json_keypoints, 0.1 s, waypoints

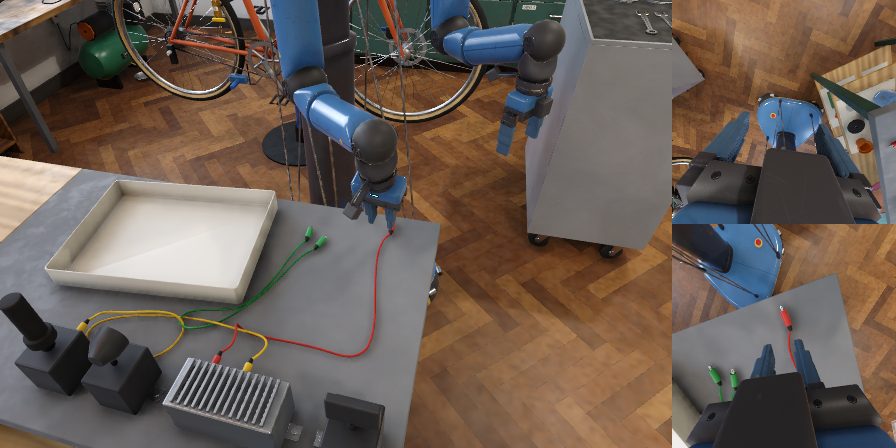R 398 -250 927, -11 21 -97, 89 46 0, 30. L 446 115 982, 0 0 -100, 0 -100 0, 94. Base. Camera 914 -737 1573, -59 43 -68, 61 79 -4
{"right": {"points": [411.9, -275.0, 1043.8, 376.0, -261.4, 927.4, 420.4, -238.2, 927.2]}, "left": {"points": [446.5, 114.4, 1101.8, 446.4, 57.5, 981.8, 446.4, 171.5, 981.9]}, "base": [0.0, 0.0, 0.000]}

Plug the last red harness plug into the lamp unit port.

{"right": {"points": [412.1, -256.5, 1042.0, 374.7, -247.3, 925.6, 415.7, -218.6, 925.4]}, "left": {"points": [446.5, 114.4, 1101.7, 446.5, 57.4, 981.7, 446.5, 171.4, 981.7]}, "base": [0.1, -0.2, 0.000]}
